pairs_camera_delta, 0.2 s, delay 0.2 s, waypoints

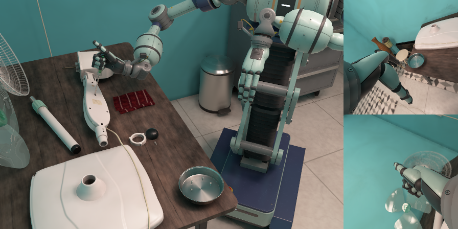R -300 -194 1359, -56 29 -77, -75 -58 32, 0, tips 69 93 80, 23 42 62, 5 39 57, -12 39 57. L 243 -88 1174, 0 77 64, 37 -59 71, 96, tips 15 12 123, 21 -106 124, 4 -106 125, -13 -107 122. Camera 982, 0 -77 -64

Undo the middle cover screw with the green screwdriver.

R: position x=-2 y=+6 z=+3 rotation rx=+0.2 ry=-0.3 rz=+0.0 thumb thumb_x=-5 thumb_y=+3 thumb_z=+0 index index_x=+0 index_y=+3 index_z=-5 middle middle_x=+0 middle_y=+4 middle_z=-4 ring ring_x=+0 ring_y=+2 ring_z=-4 | L: position x=+0 y=+0 z=+1
